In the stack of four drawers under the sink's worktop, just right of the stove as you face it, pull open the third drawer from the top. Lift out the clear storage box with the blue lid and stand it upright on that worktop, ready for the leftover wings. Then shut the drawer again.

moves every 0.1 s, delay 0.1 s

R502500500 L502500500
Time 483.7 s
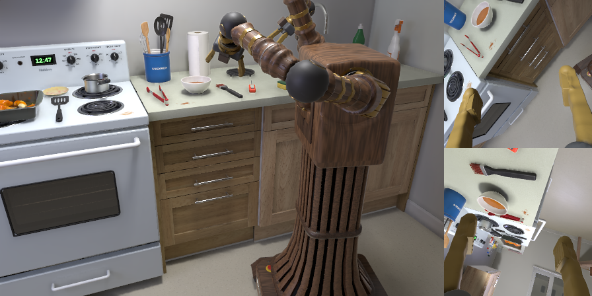C526 R547576666429571499514513402100e562510604 L500571551490567574591537479100e549554450

R502499501
R499501501498501500500
R493504500495502499500e485510494
R486507500491504499500e483510496
R479511498487506498500e482511497
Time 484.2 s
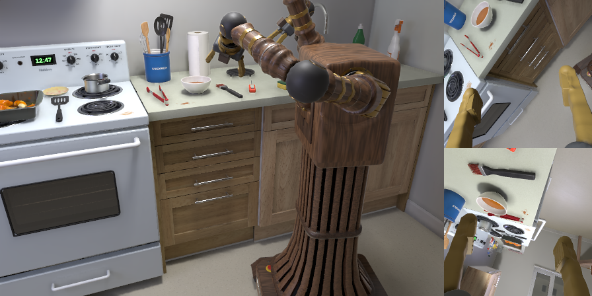C526 R545577666430571498513510401100e561511604 L500571551491567574591537479100e549555450

R473516496483507497500e479512498
R467520493479509496500e478513499
R461524488476510495500e477514500
R457528482473512494500e477514500
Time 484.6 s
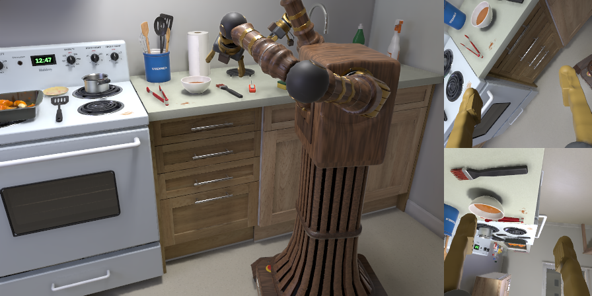C526 R535584664432572488504487401100e557512606 L500571551491567574591537479100e549555450

R454532475470514493500e476514501
R452535468467515492500e477515502
R453536460465516490500e477515502
R455536452464516488500e478516502
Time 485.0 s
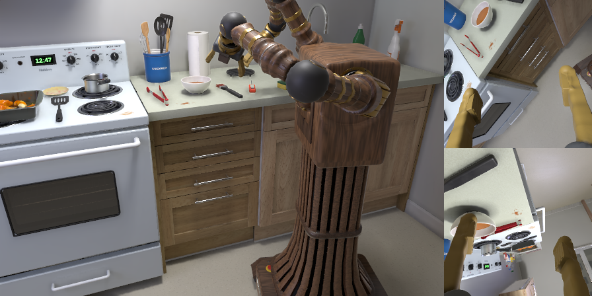C526 R517595655435571472485453413100e552515608 L500571551490567574591537479100e549555450

R458534446463516487500e479515502
R463532441463516486500e480515502
R468529439464515485500e481515502
R474524438466514484500e482514502
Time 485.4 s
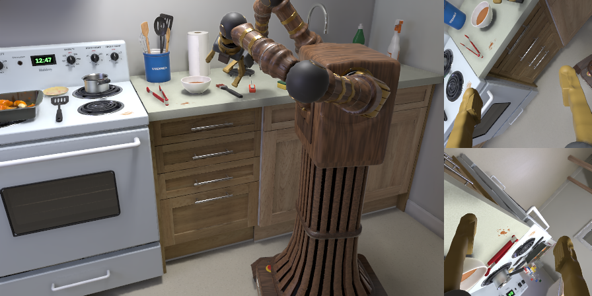C526 R502608636440565453460425447100e547519609 L500571551491567574591537479100e549555450

R479520440468513484500e484513502
R485515445471511484500e485512502
R489511451475509486500e486512502
R493507460480507488500e488510501
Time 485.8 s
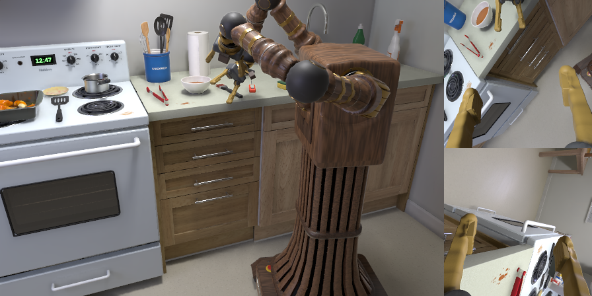C526 R494615615444556439439422485100e544521610 L500571551491567574591537479100e549555450

R496504469485505491500e489509501
R498502480491503494500
R500500490495502497500
hold
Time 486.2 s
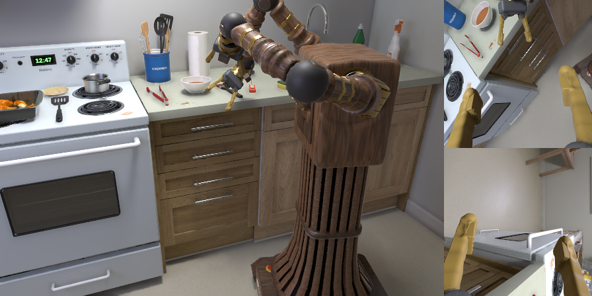C526 R492617604445551434431428502100e543522610 L500570551491567574591537479100e549554450

hold
hold
hold
hold
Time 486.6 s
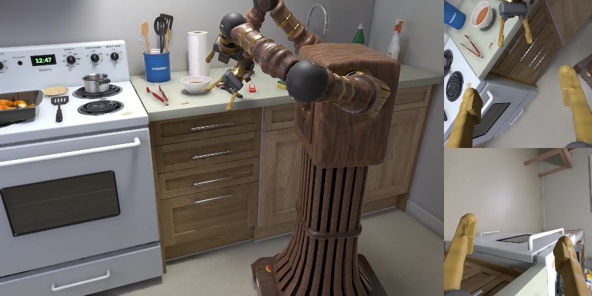C526 R492617604445550433430428503100e543522610 L500571551491567574591537479100e549555450

R503499501
hold
R503499501
hold
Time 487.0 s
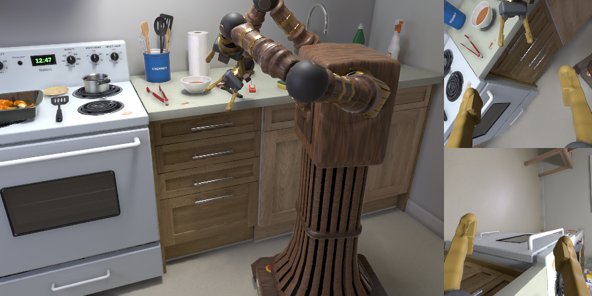C526 R492617604445550433430428503100e543522610 L500571551491567574591537479100e549555450

hold
R502513503501504499495
R503527506501509499487
R504546510501516498500e465536501
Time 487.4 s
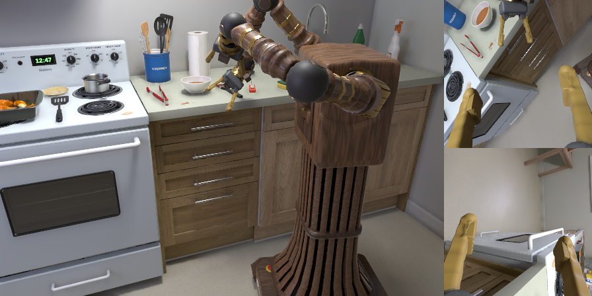C526 R492619605444551435430429504092e541524611 L500570551491567574591537479100e549554450

R504556512502520498491e460547500
R505564514502522498500e458556498
R506566514503523498491e461561499
R506566515503523497500e467564499
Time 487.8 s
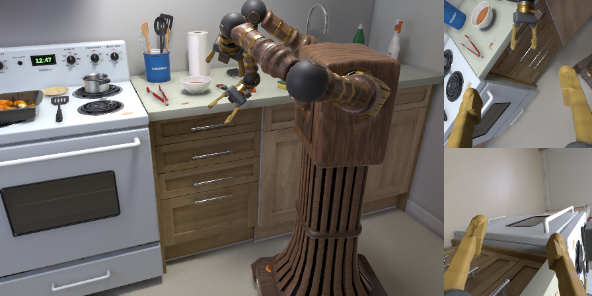C526 R493639609431553451431430520075e527541611 L500571551490567574591537479100e549555450

R505565517503523497493e472564500
R505565519502523498500e476563502
R504565521502523498493e482565503
R503565523502523498500
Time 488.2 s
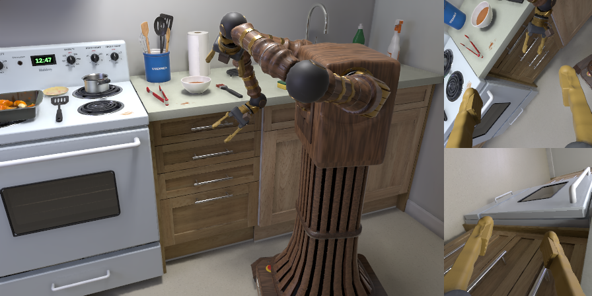C526 R494663615422557473437431536061e518564612 L500570551490567574591537479100e549554450

R503564524503523497494
R502563526503523497500e496555508 Le491505507
R502562528503522497495e499552508
R501561529502522497500e503553510
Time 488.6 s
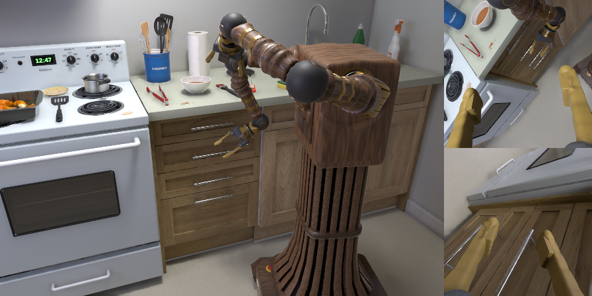C526 R494686623420559497448431551049e516585615 L500570551491567574591537479100e549555450

R500560531502522498495e506552512
R500559531502522498500e509550512
R500559532502521497494e512550512
R500558531502520497500
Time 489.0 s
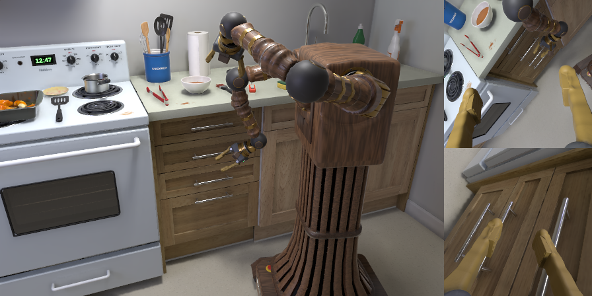C526 R494708634423561520461431561039e519604620 L500570551491567574591537479100e549554450

R498556531502519497500
R494549528502516498500
R489541524501511499500
R485530519500506499500
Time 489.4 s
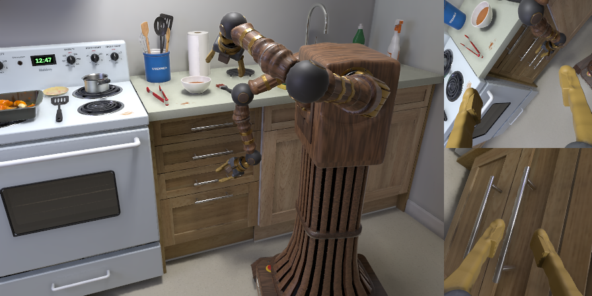C526 R492728645432562538474430567036e525620624 L500571551491567574591537479100e549555450

R485521515
R489511509
hold
R500499501500500500500
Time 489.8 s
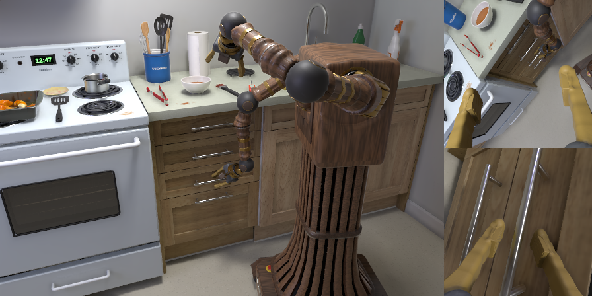C526 R487736650433563540476431568036e528625626 L500571551491567574591537479100e549555450

R501499501500500500464
hold
hold
hold
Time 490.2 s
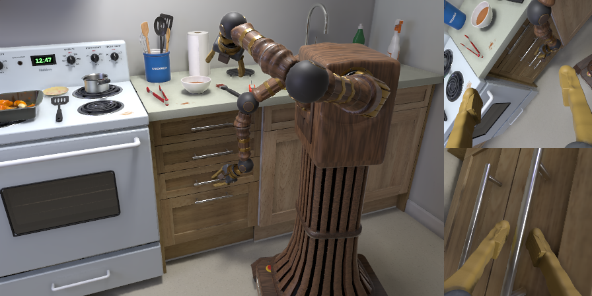C526 R487736650434563540476431568007e529625626 L500571551491567574591537479100e549555450

hold
hold
R502497498
R505497489499500500500
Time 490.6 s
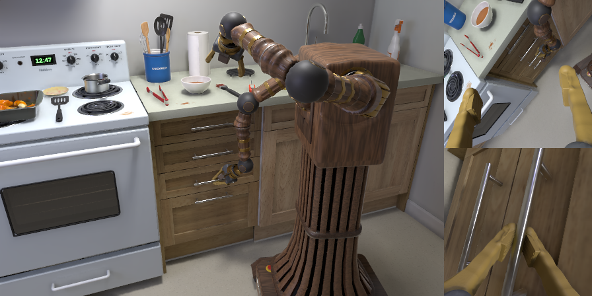C526 R487736650434563540476431568005e529625626 L500571551491567574591536479100e549555450

R509497477497500499500
R515498461494500498500e498497482
R518498450492500498500e498496478
R520498446491500498500e498496477
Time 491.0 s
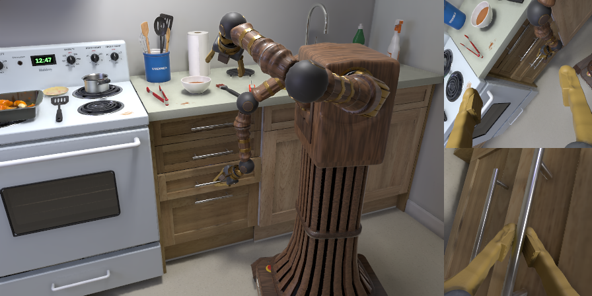C526 R489736642435566538475434571004e527623622 L500571551491567574591536478100e549555450

R519499447491500498500
R519499448491500497500
R519499447491500497500
R519499447492499497500
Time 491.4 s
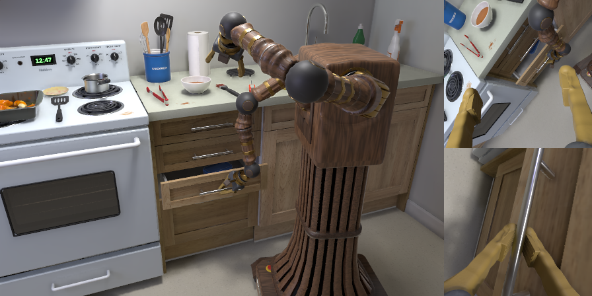C526 R496737624438572531473443578004e527622615 L500571551491567574591536478100e549555450

R519499447492499498500
R519499447491499497500e504500479
R519499446491500497500
R519499446491500497500
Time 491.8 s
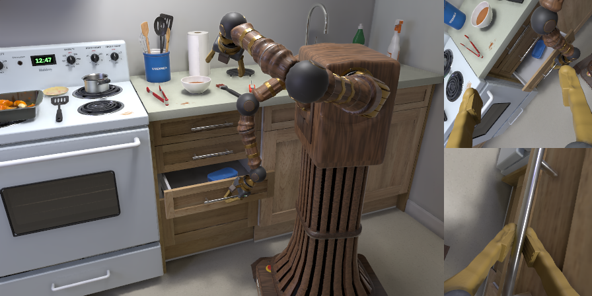C526 R502737606440577523470452583004e528621608 L500570551491567574591537479100e549555450

R519499446491500497500
R518499446491500498500
R518499448491500498500
R516498453492500498500e507508493
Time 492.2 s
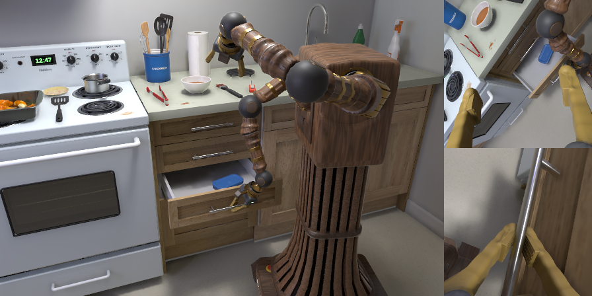C526 R509738587443581515469462587003e530622602 L500571551491567574591537479100e549555450

R512498463494500498500
R507498478496500499500
R502498490
hold
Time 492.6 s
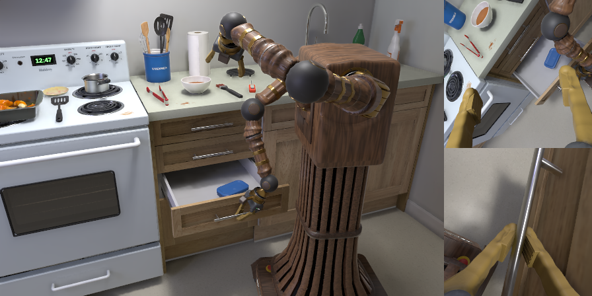C526 R513738576445583510468469590003e532624600 L500571551491567574591537479100e549555450

hold
hold
R499497499500500500520
hold
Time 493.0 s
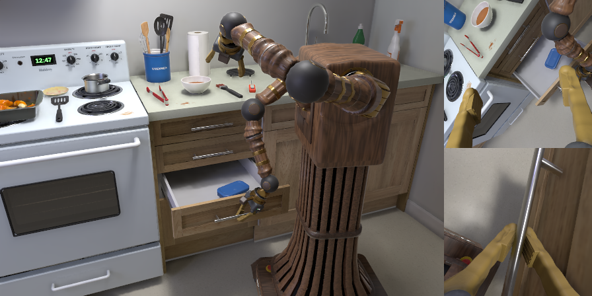C526 R513738575445583509468469590003e532624600 L500571551491567574591537479100e549555450

R500498500500500500500
hold
R506494499
R512486496
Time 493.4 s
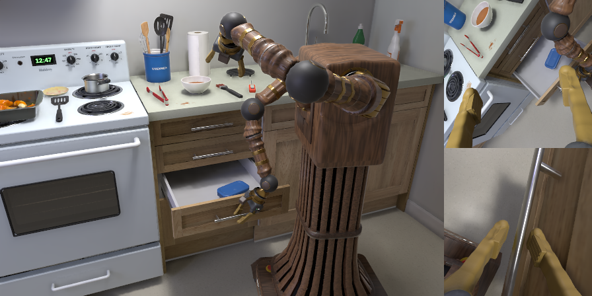C526 R513737575445583509468469590026e531623600 L500571551491567574591537479100e549555450

R519471492499499499511e489483504
R523457491498499496500
R521446496496498492530
R516441503494497488500
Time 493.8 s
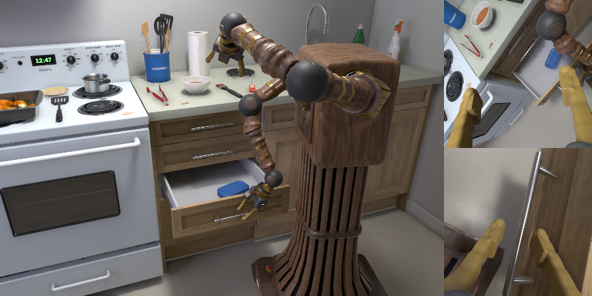C526 R519726572447585507467472590040e525614602 L500570551491567574591537479100e549555450

R508445515493495484539
R501454529493492483500
R497466535494491484530
R495477535495491487500
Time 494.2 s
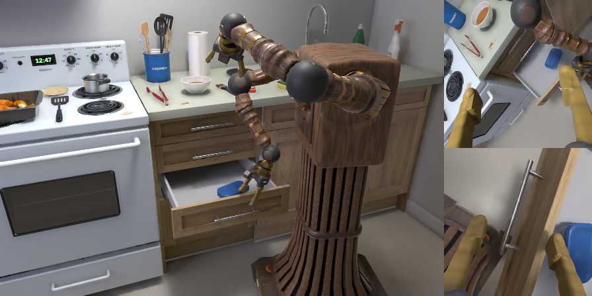C526 R521708578463593496456486589090e517593618 L500571551491567574591537479100e549555450

R497487526496493491500
R499494515
hold
hold
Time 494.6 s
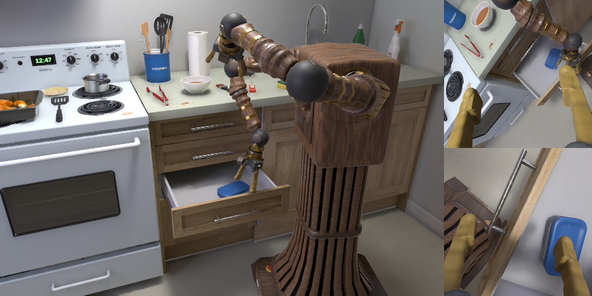C526 R519704587474596489448495586100e516587627 L500571551491567574591537479100e549555450

hold
R500500502e500498492
R496502507499500500500e500497495
R489506516498499500500e500495498
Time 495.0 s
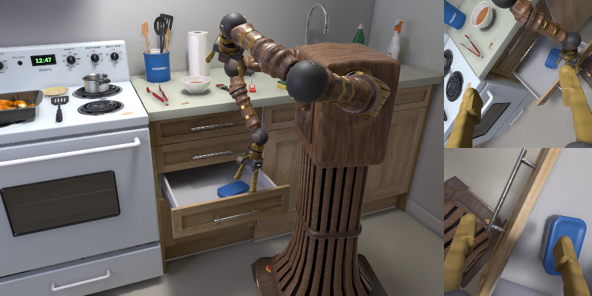C526 R519704587474596490448495586100e516586627 L500570551491567574591537479100e549554450

R484510530497498499500e500494505
R481512545497497498500e500492508
R484512559499496495500e500489510
R490509566502495493500e501491511
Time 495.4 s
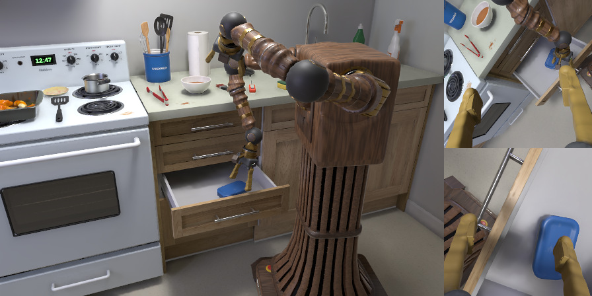C526 R513708598475596485446499584100e516583630 L500571551491567574591537479100e549555450

R495505565505496492500e500492509
R499502552506497493500e500495505
R501501532e500499500
Re499502497
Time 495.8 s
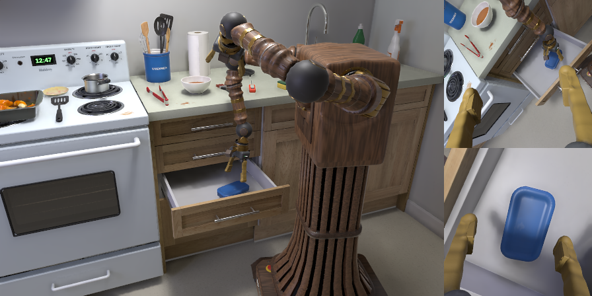C526 R511710619485598489442501582100e516580634 L500571551491567574591537479100e549554450

R502500503501500499500
hold
hold
R501499500
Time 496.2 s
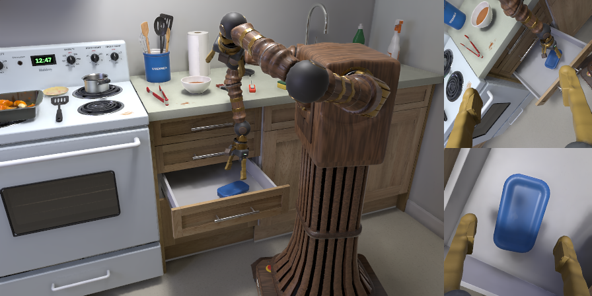C526 R511710621486599490442500581100e516580633 L500571551491567574591537479100e549554450

R500504500
R498513500
R496524499
R494530499
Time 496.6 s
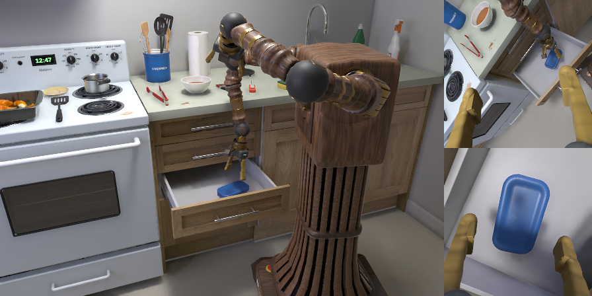C526 R510713621486599490442500581100e516584633 L500571551491567574591537479100e549554450

R495530498
R497526499500499501500
R499521499
R500517500
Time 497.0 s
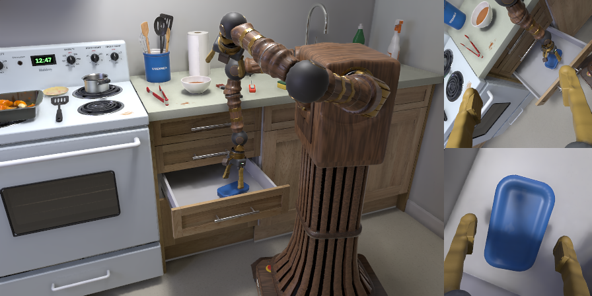C526 R508723620486599490442500581100e517594633 L500571551491567574591537479100e549554450

R501512500
hold
R502502500
hold
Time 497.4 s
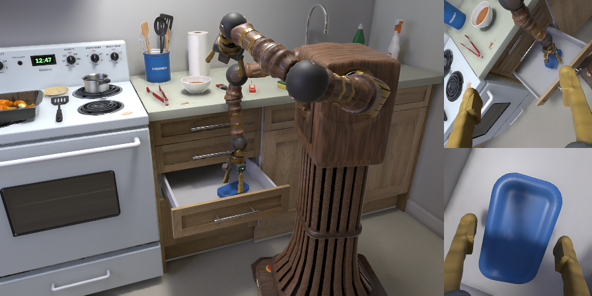C526 R508727620486598490441500581100e518597633 L500571551491567574591537479100e549554450

R501500500500500500470
hold
hold
hold
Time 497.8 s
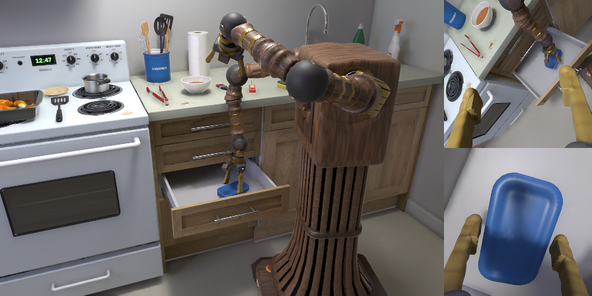C526 R508727620486598490441500581084e518597633 L500571551491567574591537479100e549554450

hold
hold
R502494500
R501484500
R501474501
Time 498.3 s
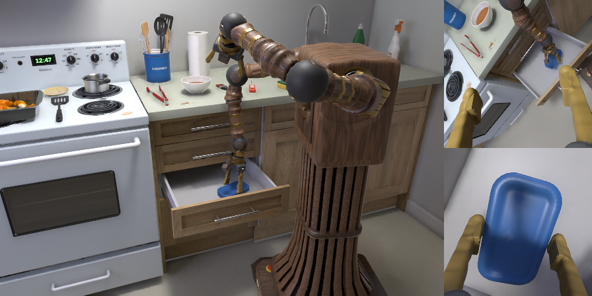C526 R508727620486598490441500581084e517595633 L500571551491567574591536479100e549554450

R501467500
R500462500
R498458499
R497458499
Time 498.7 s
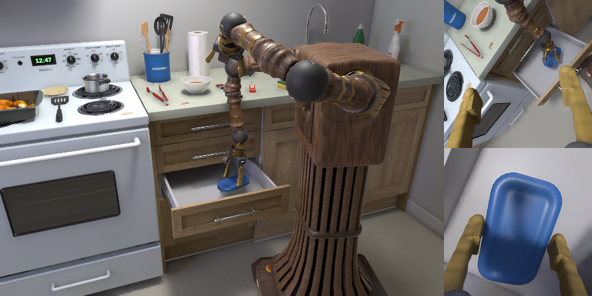C526 R508715620486598490441500581084e516583634 L500571551491567574591537479100e549554450

R497463499
R498473500
R499485500
hold
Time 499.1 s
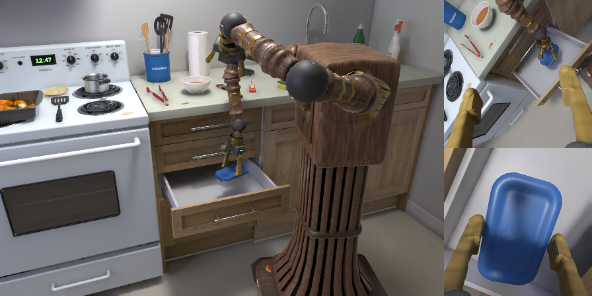C526 R506703620486598490441500581084e517572634 L500571551491567574591537479100e549554450

hold
hold
hold
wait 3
R499487499
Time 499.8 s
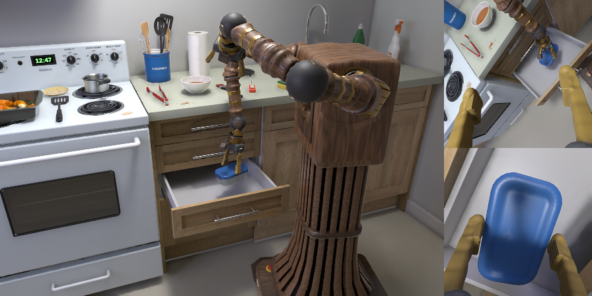C526 R506702620486598490441500581084e517572634 L500571551491567574591537479100e549554450

R497473498500501500500
R494456497
R494446497501501499500
R492439497
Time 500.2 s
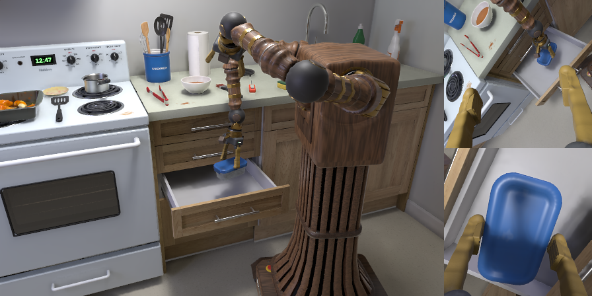C526 R504690619486598490442500582084e519559633 L500571551491567574591536479100e549554450

R492436497501501499500
R492436497
R492436497500501499500
R492437497500501499500e527457492
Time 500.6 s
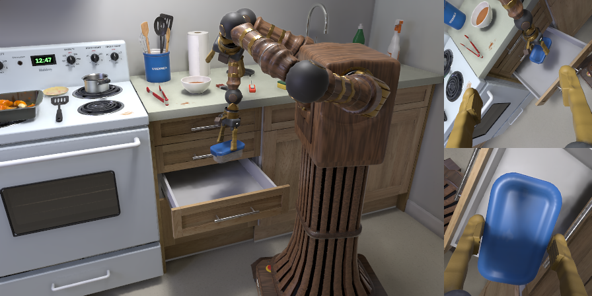C526 R501667618487599491443500582084e528538630 L500571551491567574591536478100e549554450

R491436496e529461492
R491436497501501499500e530465493
R491436497
R491436497500502499500
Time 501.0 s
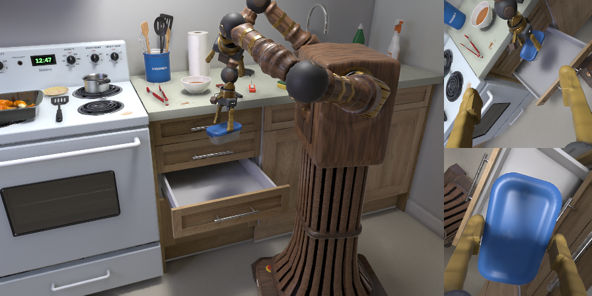C526 R497644616488599491444500583084e542521628 L500571551491567574591536478100e549555450

R491437498
R491437501500502500500
R490438507500503500500
R489443519500504500500e513492507
